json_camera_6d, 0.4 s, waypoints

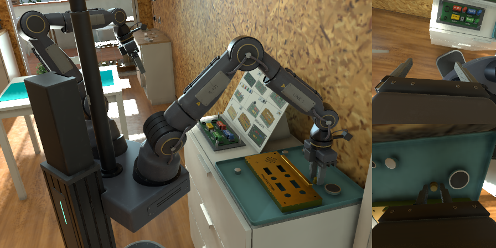R 432 178 1094, 6 90 42, 25 40 -88, 30. L -200 -245 1418, 35 80 49, 31 39 -87, 110. Base. Camera 1493, -7 -90 -43
{"right": {"position": [0.432, 0.178, 1.094], "rotation": [0.967, -0.161, 0.197, 0.246, 0.396, -0.885], "gripper": 0.030}, "left": {"position": [-0.200, -0.245, 1.418], "rotation": [0.882, -0.458, 0.115, 0.315, 0.388, -0.866], "gripper": 0.110}, "base": [0.000, 0.000, 0.000]}

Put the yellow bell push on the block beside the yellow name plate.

{"right": {"position": [0.432, 0.178, 1.093], "rotation": [0.967, -0.161, 0.196, 0.245, 0.397, -0.885], "gripper": 0.000}, "left": {"position": [-0.199, -0.245, 1.418], "rotation": [0.881, -0.458, 0.115, 0.315, 0.388, -0.866], "gripper": 0.110}, "base": [0.000, 0.000, 0.000]}
